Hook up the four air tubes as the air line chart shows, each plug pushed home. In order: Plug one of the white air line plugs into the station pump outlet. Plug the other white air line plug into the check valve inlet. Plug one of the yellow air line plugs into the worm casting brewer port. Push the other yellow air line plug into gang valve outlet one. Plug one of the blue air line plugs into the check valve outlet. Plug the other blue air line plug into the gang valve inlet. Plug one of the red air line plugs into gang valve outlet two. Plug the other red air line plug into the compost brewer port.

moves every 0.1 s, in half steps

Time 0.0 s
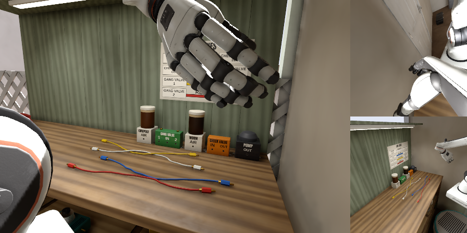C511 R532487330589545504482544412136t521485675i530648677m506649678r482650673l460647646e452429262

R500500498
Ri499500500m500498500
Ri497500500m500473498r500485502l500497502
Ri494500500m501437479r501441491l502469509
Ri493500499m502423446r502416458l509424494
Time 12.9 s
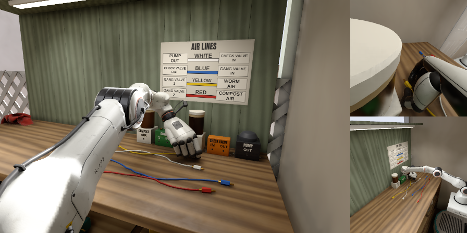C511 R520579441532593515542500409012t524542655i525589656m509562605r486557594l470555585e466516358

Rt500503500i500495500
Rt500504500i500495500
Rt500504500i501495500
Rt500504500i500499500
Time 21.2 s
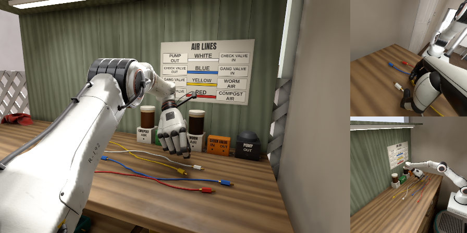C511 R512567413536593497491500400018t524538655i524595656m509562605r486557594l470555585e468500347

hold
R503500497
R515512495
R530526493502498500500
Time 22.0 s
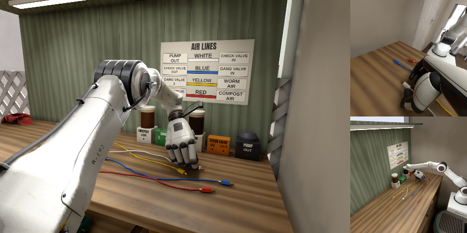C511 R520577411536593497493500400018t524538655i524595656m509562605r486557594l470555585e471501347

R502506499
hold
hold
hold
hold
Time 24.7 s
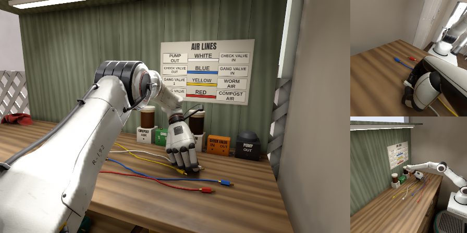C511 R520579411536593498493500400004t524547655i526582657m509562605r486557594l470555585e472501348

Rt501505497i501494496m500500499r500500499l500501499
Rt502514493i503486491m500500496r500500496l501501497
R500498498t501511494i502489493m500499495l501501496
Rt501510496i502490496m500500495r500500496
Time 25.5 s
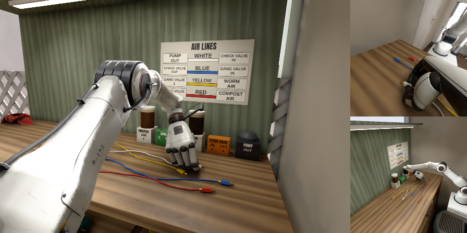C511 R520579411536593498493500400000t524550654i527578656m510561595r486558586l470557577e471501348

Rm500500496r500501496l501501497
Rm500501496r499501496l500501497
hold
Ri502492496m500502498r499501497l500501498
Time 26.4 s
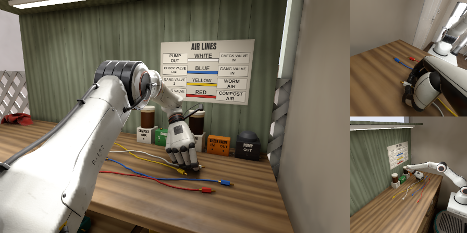C511 R520579411536593498493500400000t524550654i527579656m510564589r486560579l469559572e471501348

R500492498
R500482498500498500500
R503466497500490500500t501510496i501490495r499501500
R506454493500480500500
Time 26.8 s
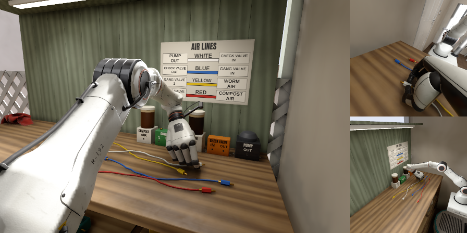C511 R521575411536593499496500400000t524550654i527578656m510564589r486560579l469559572e471499346

R515446489500472502500t502512496i502489495
R524444485500468502500t502514494i502487493
R535448481500466502500t503516492i503485491
R540452478500464502500t503518491i504482490
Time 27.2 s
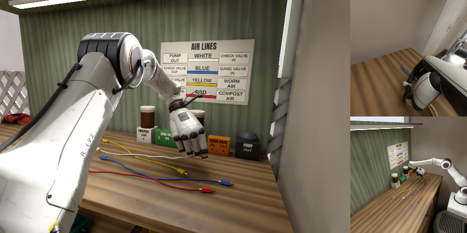C511 R526564409533594508520501402000t524551654i526578657m510564589r485561579l469559572e469489337

R544460477498464501500t503520489i504481488
R547462476498466501500t504523488i505479487
R551466475498466501500i505479486
R553470475500464500500
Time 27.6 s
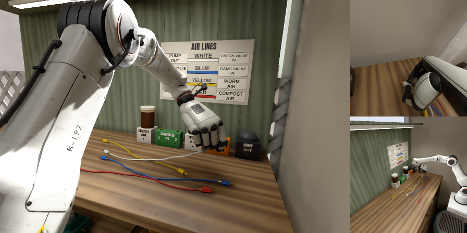C511 R536556404528595515546500411000t524551654i526578657m510564589r485561579l469559572e469480325

R556476478500464500500
R560482481498466501500
R560496487498466501500
R563508494500464500500
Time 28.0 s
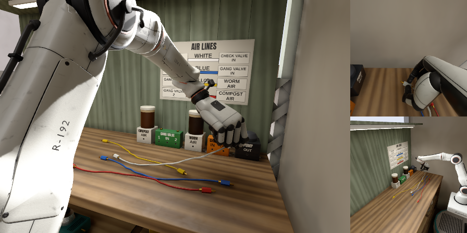C511 R549553401522595520569500427000t524551654i526578657m510564589r485561579l469559572e470475315

R559518501500464500500
R554526506500464500500
R547536511500466500500
R544540514500466500500
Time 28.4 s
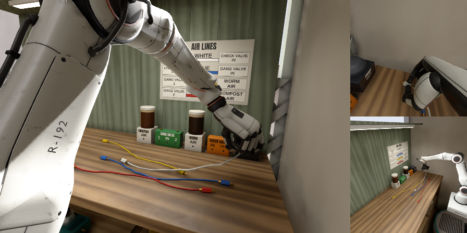C511 R560559403514596524586500449000t524551654i526578657m510564589r485561579l469559572e473474312

R540542515500468498500
R535542516500474498500
R524532514500484498500
R515520508
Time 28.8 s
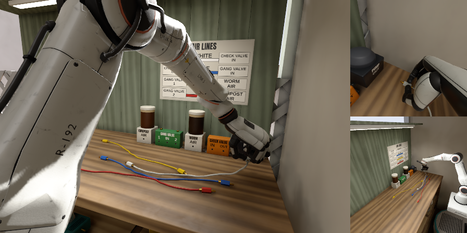C511 R568568407509596525594500466000t524551654i526578657m510564589r485561579l469559572e477476314

hold
Rt503521489i504480488r500501499
R500500498t503517491i504484490m500501499r500501498l500501499
Rt502512494i502488493m500501498r500502498
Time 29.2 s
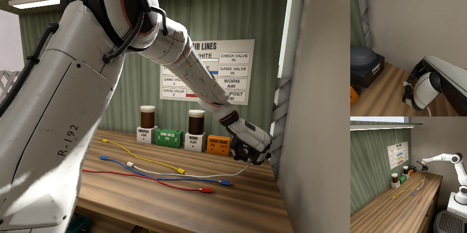C511 R568569407510596526594499467000t524551654i526578657m510564588r485561579l469560572e477476314

Rt502510495i502490494m500501499r500501499
Ri502490495
Rm500500501l501499501
R498498500
hold
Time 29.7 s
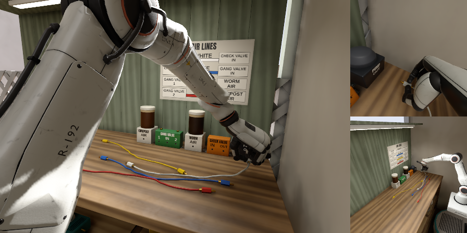C511 R569569407510596526594499466000t524550654i526578657m510565588r486562578l468560571e477476315

hold
Rm500499501r500500501
R498498500
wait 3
R505504514
R513510534500498502500
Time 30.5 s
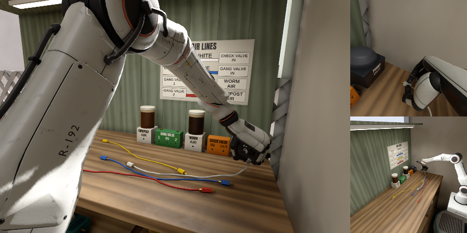C511 R569570409510596526594499466000t524550654i526578657m510564589r486562579l469559572e478477316

R518516554498498501500
R522516565498498500500t502513494i502488493
R520514562498498500500t502515493i503486492
R519508550500498500500t503517491i504484490
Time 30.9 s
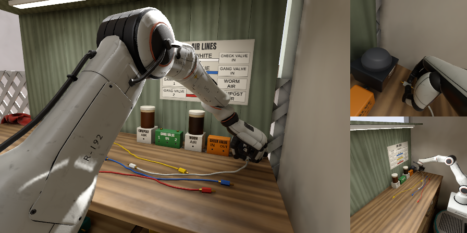C511 R573574422508597523595500468000t524551654i526578657m510564589r486562579l469559572e484486327

R515500534t503519490i504482489
R508498518t503522488i504480487
R502496509t504523488i505479486
R500498500500498500500t503519490i504482489m500501499r500500499
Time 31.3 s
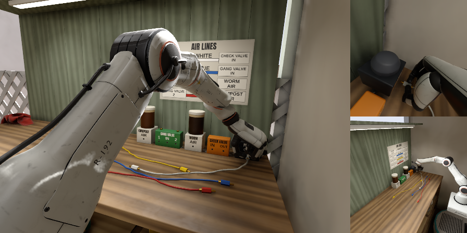C511 R575574427508597524595500468000t524551654i526578657m510564589r486562579l469559572e486490331

Rt502514493i502486492m500501498r499501498l500501499
Rt502510495i502490494
Rr500500499
Rm500500501r500499500l501499501
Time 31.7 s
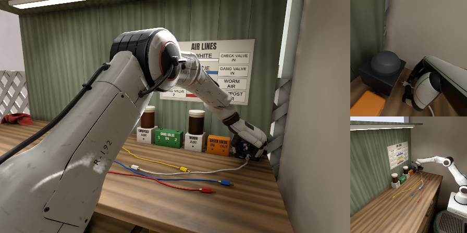C511 R575574427508597524595500469000t524550654i526578657m510565587r485562578l468560571e486490331

hold
hold
R501498504
R502498509
R504498511
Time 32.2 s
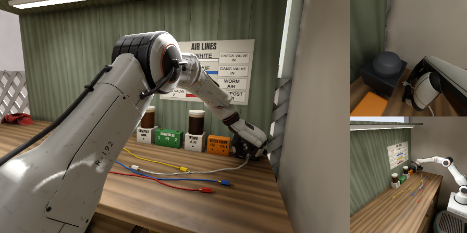C511 R576574429508597524595500469000t524550654i526578657m510565588r485561578l468559572e486491332

R502498509
R503498507
R503498507
hold
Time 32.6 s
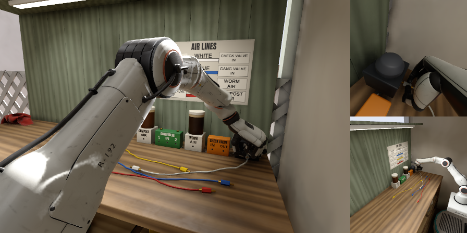C511 R576574431507597523595500469000t524550654i526578657m510565588r485561578l468559572e487493334

Rt502513494i502488493m500499501r500500501
Rt503515493i503486492
Rt503517491i503484490
Rt503521489i504481488
R501496506500502500500t503523488i502478485
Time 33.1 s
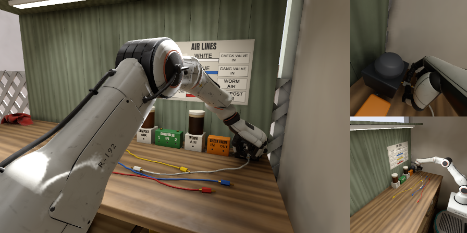C511 R577575430507597523595500469000t524551654i532579658m510564589r486561579l468559572e487493334

R498492510498504500500
R498496508498506500500t507522488
R500498510
R502498511500502500500
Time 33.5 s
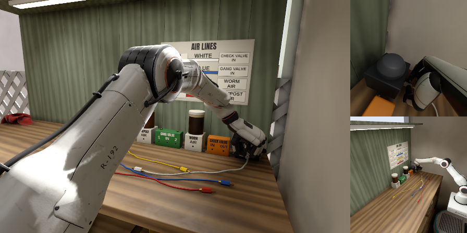C511 R576574432508597522594500466000t522551654i526578657m510564589r486561579l468559572e488496336

R502498509500502500500
R502498509
R504498509
R504498511
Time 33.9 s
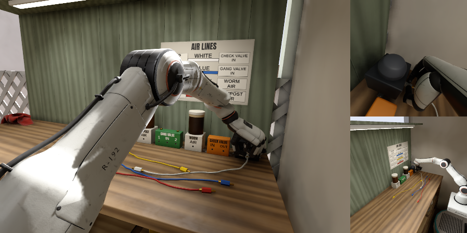C511 R577574432508597522593500465000t522551654i526578657m510564589r486561579l468559572e488497337

R504498511
Rt506522488
hold
hold
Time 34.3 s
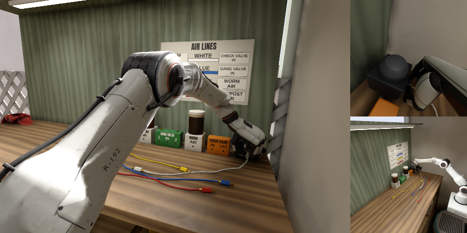C511 R577574433508597522594500465000t522551654i526578657m510564589r486561579l468559572e489498338

R500496500500498498500
R500496498500496498500
R499496496500496500500
R499496494502496500500
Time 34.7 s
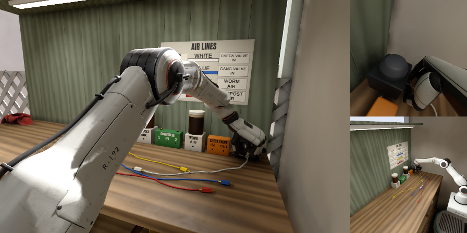C511 R577574433508597523594500467000t522551654i526578657m510564589r486561579l468559572e488496337

Rt505520489i504480487r500500499
Rt505521489
Rt505522488i505478486
Ri505478486
Rt504517492i504483490
Rt501506498i501494497
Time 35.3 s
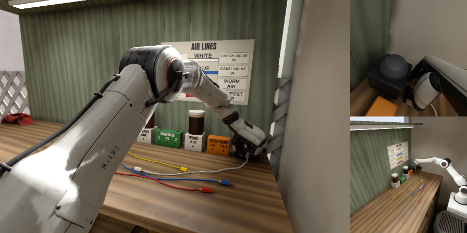C511 R577574433508597523595500468000t522551654i526578657m510564589r486561579l468559572e488495336

Rt500499500i500501500
R500498498
R500498498t500498500i500502500
R499494498t500498500i500503500
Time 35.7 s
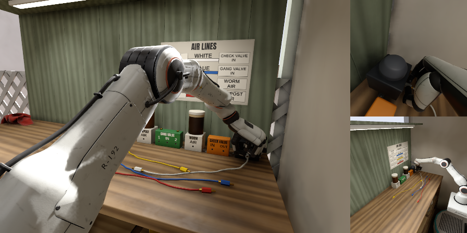C511 R577574433508597523595500468002t522549655i526580657m510564589r486561579l468559572e488495336

R497486495t500494500i499507500m500499503r500499502l500499502
R494474488t501496500m500499508
R492464482t501499500m500497510r500497509l501497507
R488454464t502502500m499499510r500498506l501499505
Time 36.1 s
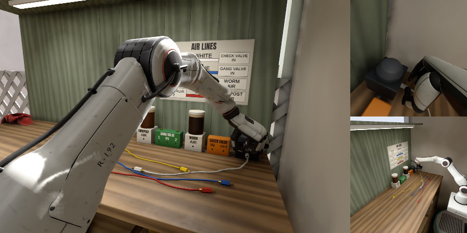C511 R576568430508597524595500468007t523545655i525586657m510561598r486558585l469557577e487492334

R482454446i500501499m499500503r500496506l502498508
R475460431m500500503r500498505l501499506
R474472426m500500503l501498504
R478478435m500500503r500500503l500500502
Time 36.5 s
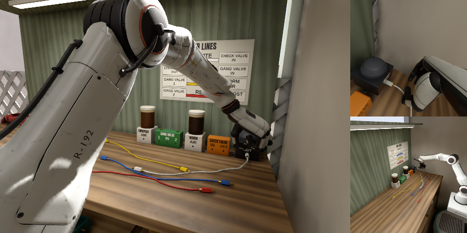C511 R571561416509597524595500468006t524547655i525587656m509561603r486556591l469555583e481481321

R484484453m500501503r500501502l501500501
R491492475m500501503r500501502
Rr500501502
hold
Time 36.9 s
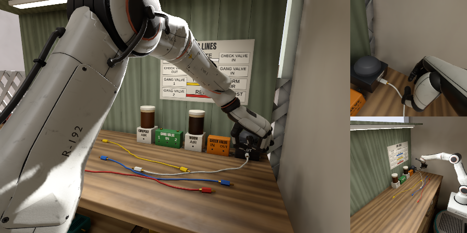C511 R570559411508597524595500468007t524547655i525587656m509562605r486557593l470555584e478477316

R499498498
hold
hold
R479496495500492500500t500497500i500502500
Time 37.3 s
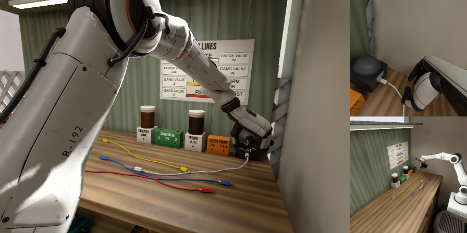C511 R569559411508597523595500468007t524547655i525588656m509562606r486557594l470555584e478477316

R455494492500482500500t500492500i499507500
R435490487502472499500
R426492485502466499500
R420492483502464499500
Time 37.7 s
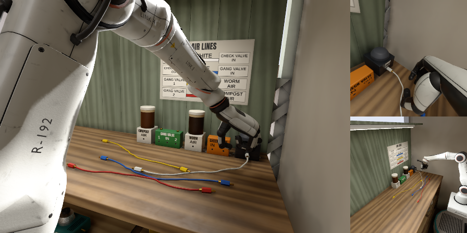C511 R554558409504597526599498490018t524539655i524594657m509562606r486557594l470555584e471471306

R420492483504464499500
R420494483504462501500
R422492484504462501500
R421492486504464501500
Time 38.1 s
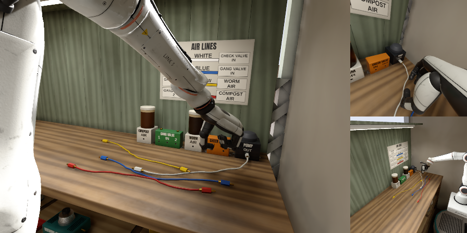C511 R537557406498596528598497518018t524539655i524594657m509562606r486557594l470555584e462467292

R421492486504464501500
R422492484501462502500
R424494484501464502500
R423496486503464503500
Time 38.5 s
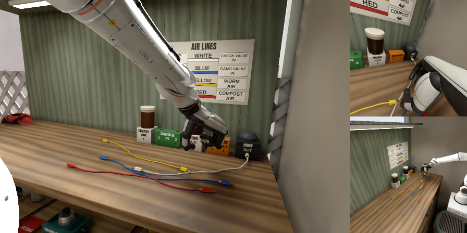C511 R519556403490595528590496544018t524539655i524594657m509562606r486557594l470555584e455465279

R421500486503462503500
R421502486503462503500
R423508488503464503500
R423512488503464505500
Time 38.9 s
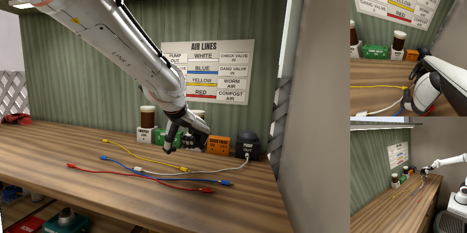C511 R501558400482595526574495567018t524539655i524594657m509562606r486557594l470555584e451466270

R423516488503462505500
R425520489503462505500
R427524489503464505500
R429524490503466505500
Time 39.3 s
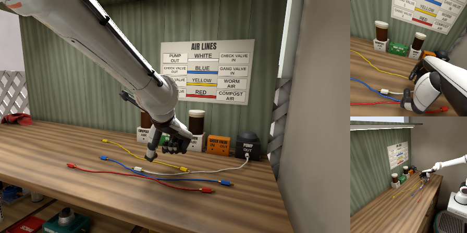C511 R484562397474594522552494585018t524539655i524594657m509562606r486557594l470555584e449467265

R435522489501468504500
R454516493501478504500
R474508496501488504500
R488504497
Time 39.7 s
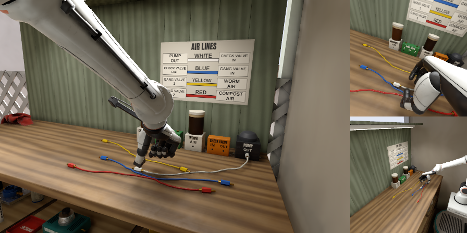C511 R475566396470594519540494591018t524539655i524594657m509562606r486557594l470555584e449467265

hold
hold
hold
R500498500
R498500501
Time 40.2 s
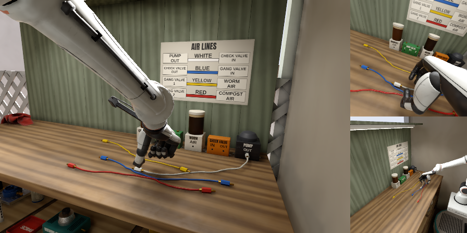C511 R475566396470593519540494591018t524539655i524594657m509562606r486557594l470555584e449467265

R489510512498498501500
R478520524495498503500
R470532532493498503500
R470538532493496503500
